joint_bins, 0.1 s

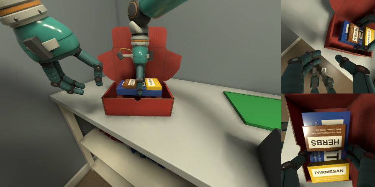R joints 105 21 -100 55 -68 73 -128, 555 2 910, 0 0 -100, 100 -2 0, 85, tips 0 -52 145, 12 50 146, -12 49 147. L joints 125 65 -124 128 -111 39 18, 441 144 964, 40 -19 -90, 13 -96 26, 36, tips 0 27 145, 12 -26 146, -12 -26 146. Torso joints 482. Base. Head 0 28. Camera 200 0 1065, 88 0 -47, 0 -100 0

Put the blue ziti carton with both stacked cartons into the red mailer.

124 126 127 125 126 125 127 142 128 128 128 128 128 128 128 128 128 128 128 128 128 128 128 128 74 128 128 128 128 128 128 128 128 128 128 128 128 128 128 128
